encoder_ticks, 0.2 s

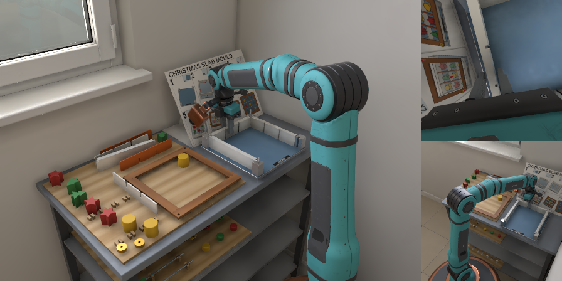R joints 42 7 103 -9 67 -105, 531 -465 52, -6 -14 -99, -91 41 0, 27. Camera 114 743 753, 32 -80 -51, -93 -38 1
2526,2128,3224,1948,2811,856,27

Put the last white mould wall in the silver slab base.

2526,2127,3220,1948,2816,855,27
